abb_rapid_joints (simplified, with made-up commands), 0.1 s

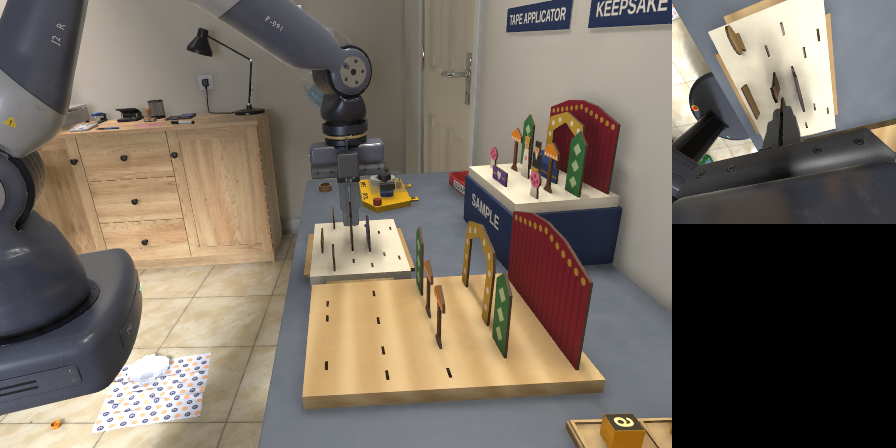R joints -7 39 87 -1 54 -66, 516 55 73, 0 -2 -100, 96 -28 0, 2. Torso joints 462. Base. Camera 312 -594 336, 25 89 -37, 95 -29 -7
MoveAbsJ [-7.3,38.9,87.3,-1.3,54.0,-65.7], v10, fine, tool0;
g_MoveTo 2.3;
Set_torso [461.6];
Set_base [0.0,0.0,0.0];

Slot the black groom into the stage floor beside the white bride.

MoveAbsJ [-7.3,39.3,87.4,-1.3,53.5,-65.7], v30, fine, tool0;
g_MoveTo 0.4;
